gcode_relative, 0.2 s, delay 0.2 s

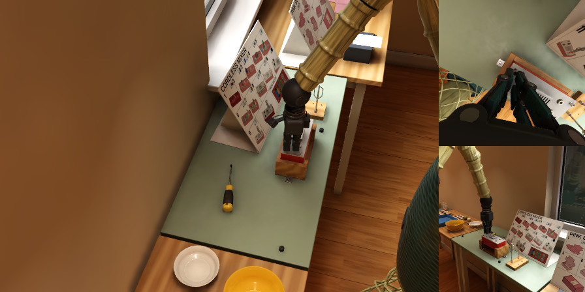R 589 -223 137, 0 0 -100, 39 -92 0, 8. Base. Camera 286 888 1393, 31 -60 -74, -91 -42 -4

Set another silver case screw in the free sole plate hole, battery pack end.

G91 G1 X-0.5 Y-0.8 Z-4.1 A0.0 B0.0 C0.0 S0.0
